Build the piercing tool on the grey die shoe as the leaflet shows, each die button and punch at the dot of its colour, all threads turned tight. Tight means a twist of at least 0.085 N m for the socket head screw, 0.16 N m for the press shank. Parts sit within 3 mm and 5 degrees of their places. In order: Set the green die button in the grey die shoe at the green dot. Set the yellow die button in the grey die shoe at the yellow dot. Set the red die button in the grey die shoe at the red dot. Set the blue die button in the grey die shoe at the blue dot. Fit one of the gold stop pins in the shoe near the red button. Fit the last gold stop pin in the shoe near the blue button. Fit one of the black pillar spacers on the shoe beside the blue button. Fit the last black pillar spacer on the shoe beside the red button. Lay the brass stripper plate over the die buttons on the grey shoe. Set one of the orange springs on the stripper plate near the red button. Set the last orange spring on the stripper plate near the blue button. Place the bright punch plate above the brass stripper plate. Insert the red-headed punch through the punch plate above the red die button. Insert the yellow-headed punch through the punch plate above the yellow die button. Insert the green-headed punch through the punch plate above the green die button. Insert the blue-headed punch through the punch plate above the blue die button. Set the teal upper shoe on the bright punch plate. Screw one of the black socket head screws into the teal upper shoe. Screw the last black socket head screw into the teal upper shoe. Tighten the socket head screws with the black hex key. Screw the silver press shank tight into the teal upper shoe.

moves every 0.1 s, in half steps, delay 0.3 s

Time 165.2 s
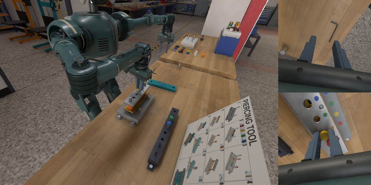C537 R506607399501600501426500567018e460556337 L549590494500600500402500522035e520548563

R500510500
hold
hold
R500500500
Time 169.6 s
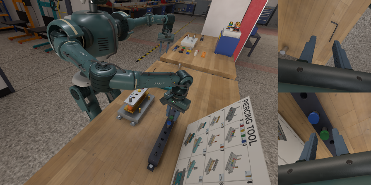C537 R546621364500600500426500567032e472561347 L549590494500600500402500522035e520548563

hold
hold
hold
hold
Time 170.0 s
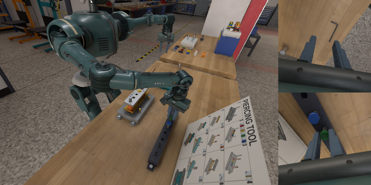C537 R546621364500600500425500567018e472561347 L549590494500600500402500522035e520548563

R500480500
R500456500
R500434500e500462496
R497420504
R482422512500502500500
R463434524
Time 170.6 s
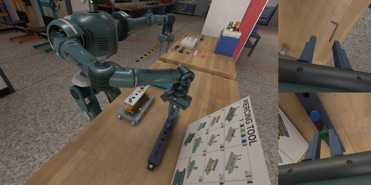C537 R546613364500600500425500567018e472557347 L549590494500600500402500522035e520548563

R443450538
R427462551
R419474555501500502500e458486468
R417482556e460488472
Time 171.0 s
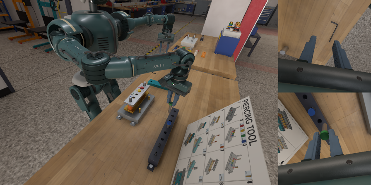C537 R541599367501600499426501567018e469551344 L549590494500600500402500522035e520548563

R415488557e468492479
R413490558504500503500
R419494555
R421500552
